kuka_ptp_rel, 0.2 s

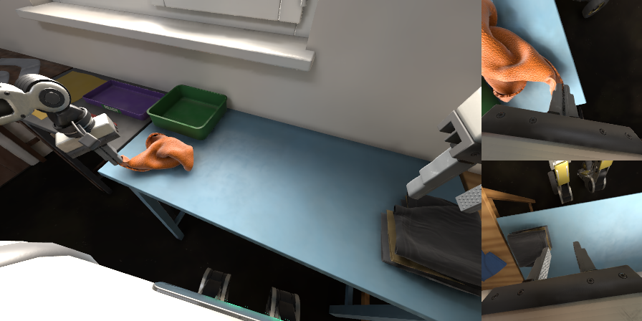R joints 120 60 -92 135 -62 96 -98, 277 -195 1033, 0 0 -100, 9 100 0, 44. L joints 107 93 -122 110 88 -72 64, 339 436 833, 6 -9 -99, -74 67 -10, 2. Torso joints 366. Base. Head 14 52. Camera 113 19 1232, 60 15 -78, 25 -97 0

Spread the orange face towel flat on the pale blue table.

L: PTP_REL {A1 1.07, A2 -0.76, A3 2.27, A4 -0.28, A5 2.33, A6 -3.84, A7 1.00}
L: GRIP(2.7)
